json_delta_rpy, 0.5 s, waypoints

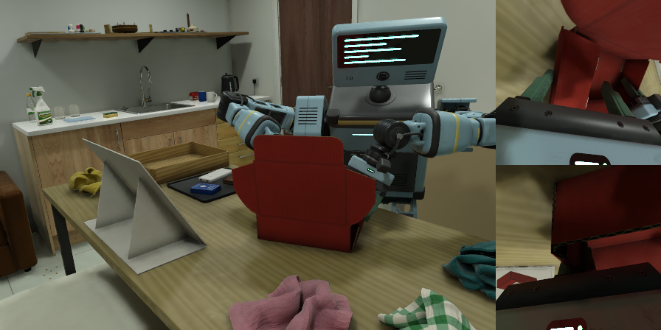R 597 -270 33, 54 -5 -84, 6 100 -2, 9. L 612 -44 90, 24 -43 -87, -7 -90 43, 85. Base. Camera 1561 56 475, -90 -35 -27, -35 93 -6

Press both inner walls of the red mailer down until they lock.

{"right": {"position": {"x": 0.0, "y": 0.7, "z": -1.1}, "rotation": {"roll": 0.5, "pitch": -0.1, "yaw": 0.0}, "grip": 0.00}, "left": {"position": {"x": 3.9, "y": 3.5, "z": -6.0}, "rotation": {"roll": 1.0, "pitch": 7.3, "yaw": -2.9}, "grip": 0.58}}
